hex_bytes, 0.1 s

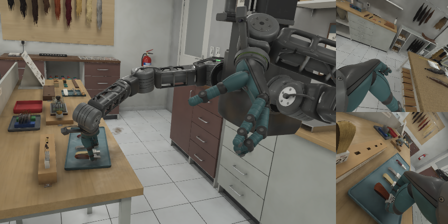R -264 479 969, 18 98 7, -36 0 93, 14, tips 15 25 124, 15 64 125, 7 44 66, -10 41 58. L 90 133 431, -75 59 -30, -56 -33 76, 96, tips 15 12 123, 21 -106 124, 4 -106 125, -13 -107 122. Base. Camera 512, 2 28 96, 100 -8 0

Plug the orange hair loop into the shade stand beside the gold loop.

83C81678C7FB8DE802FFF8008008008008008008018077F48008097F0800800800800800800000800800800800800800800800800800800800800800800
